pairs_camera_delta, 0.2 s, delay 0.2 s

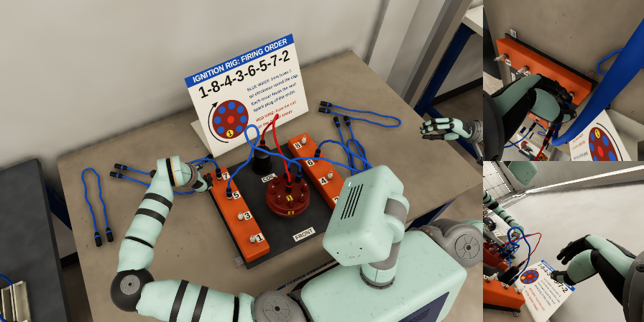R 528 -79 1024, -85 16 50, -51 -51 -69, 22, tips 12 22 104, 20 57 105, 5 57 105. L -116 35 1094, 14 -44 89, -50 -81 -32, 23, tips 13 -22 104, 20 -57 105, 6 -57 105. Base. Camera 1052, -3 -56 -83

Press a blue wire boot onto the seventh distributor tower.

R: position x=+0 y=+0 z=+0 grip=+1 thumb thumb_x=+0 thumb_y=+0 thumb_z=+0 index index_x=+0 index_y=+0 index_z=+0 middle middle_x=+0 middle_y=+1 middle_z=+0 | L: position x=-7 y=+3 z=+0 rotation rx=-1.7 ry=-16.1 rz=+6.5 grip=-1 thumb thumb_x=+0 thumb_y=+0 thumb_z=+0 index index_x=+0 index_y=+0 index_z=+0 middle middle_x=+0 middle_y=+0 middle_z=+0 | base forward=+0 left=+0 turn_left=+0.0
